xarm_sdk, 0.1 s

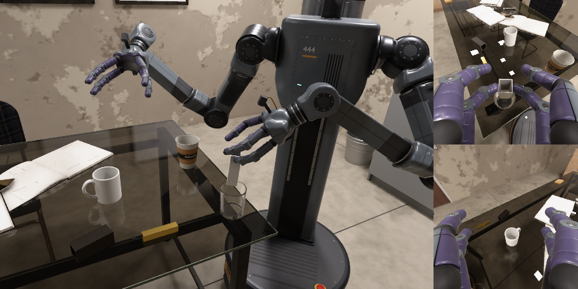R 379 -578 1090, 89 19 -42, 19 -98 -3, 151, tips 22 -87 176, 22 87 176, -22 87 176, -22 -87 176. L 422 -193 972, 21 -78 -60, -97 -26 0, 58, tips 22 39 176, 22 -38 176, -22 -22 173, -22 22 174. Camera 1164 -15 1381, -85 -26 -46, -31 95 4
right.set_servo_cartesian([378.6, -578.5, 1089.7, -175.6, -65.4, 7.0])
right.set_gripper_position(850)
right.move_thumb(22.1, -87.4, 176.0)
right.move_index(22.1, 87.2, 176.1)
right.move_middle(-22.1, 87.2, 176.1)
right.move_ring(-22.1, -87.2, 176.1)
left.set_servo_cartesian([422.3, -192.6, 972.4, 179.8, -53.3, -74.9])
left.set_gripper_position(326)
left.move_thumb(22.1, 38.8, 175.9)
left.move_index(22.1, -38.4, 176.2)
left.move_middle(-22.1, -22.1, 173.5)
left.move_ring(-22.1, 22.0, 173.6)

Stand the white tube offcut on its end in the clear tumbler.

right.set_servo_cartesian([378.4, -578.4, 1089.9, -175.7, -65.4, 7.0])
left.set_servo_cartesian([422.0, -192.3, 971.4, 179.8, -53.2, -74.8])
left.set_gripper_position(324)
left.move_thumb(22.1, 38.4, 176.7)
left.move_index(22.1, -38.7, 176.3)
left.move_middle(-22.1, -8.7, 168.8)
left.move_ring(-22.1, 8.6, 168.8)
